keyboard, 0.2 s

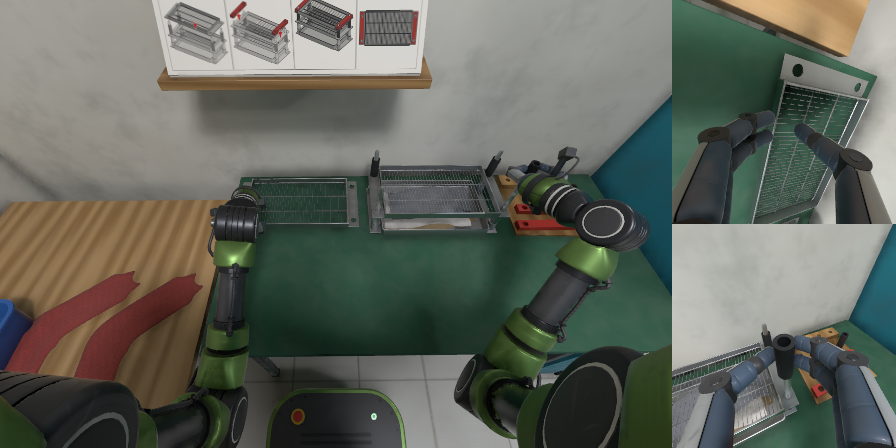R 436 476 477, 33 41 85, 94 -4 -34, 16, tips 0 -16 145, 12 17 146, -12 16 146. L -214 656 480, -5 93 37, -15 -38 91, 22, tips 0 20 146, 12 -18 147, -12 -19 146. Base. Head 0 55. Camera 1509, 0 82 57, 100 0 0

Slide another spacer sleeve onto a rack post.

R> f6 x15
